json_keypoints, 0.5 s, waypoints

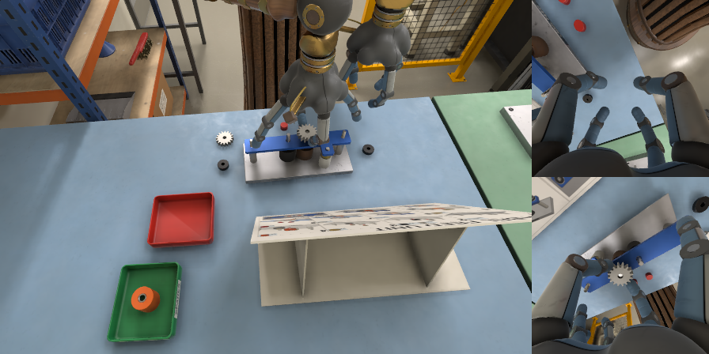R 574 -135 110, 1 0 -100, -100 -8 -1, 41, tips 0 -31 178, 124 0 173, 0 30 178, -123 0 173. L 478 43 109, -1 0 -100, -99 -14 1, 71, tips 0 46 179, 46 0 179, 0 -45 179, -46 0 179. Base. Camera 991 -313 630, -52 9 -85, 22 97 -3
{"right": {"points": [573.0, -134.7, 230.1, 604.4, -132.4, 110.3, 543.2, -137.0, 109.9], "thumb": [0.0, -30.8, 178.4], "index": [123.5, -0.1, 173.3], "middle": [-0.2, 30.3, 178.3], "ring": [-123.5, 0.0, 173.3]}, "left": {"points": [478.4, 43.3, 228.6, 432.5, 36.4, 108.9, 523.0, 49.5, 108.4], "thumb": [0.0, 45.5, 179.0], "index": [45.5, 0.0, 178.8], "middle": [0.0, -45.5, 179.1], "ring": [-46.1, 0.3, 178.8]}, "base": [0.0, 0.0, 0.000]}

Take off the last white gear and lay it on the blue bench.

{"right": {"points": [588.6, -118.0, 280.1, 611.2, -115.9, 160.0, 564.8, -119.0, 160.2], "thumb": [0.0, -21.8, 174.2], "index": [116.0, -0.1, 176.6], "middle": [-0.3, 16.4, 172.1], "ring": [-116.5, 0.0, 177.3]}, "left": {"points": [478.4, 43.3, 228.6, 432.5, 36.4, 108.9, 523.1, 49.5, 108.4], "thumb": [0.0, 45.6, 179.0], "index": [45.4, 0.0, 178.7], "middle": [0.0, -45.6, 179.1], "ring": [-46.4, 0.3, 178.8]}, "base": [-0.5, 0.8, 0.000]}
